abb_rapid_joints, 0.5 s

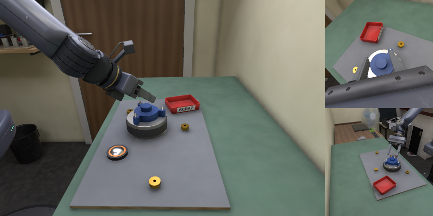R joints 21 37 97 80 35 67, 602 -77 126, 69 33 -64, 45 -90 1, 50. Torso joints 480. Camera 496 -612 365, 25 85 -46, 95 -30 -3
MoveAbsJ [21.3,36.9,96.9,79.6,34.9,66.9], vmax, fine, tool0;
g_MoveTo 50.3;
Set_torso [479.6];

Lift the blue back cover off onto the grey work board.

MoveAbsJ [21.2,40.1,97.2,84.8,34.6,60.9], vmax, fine, tool0;
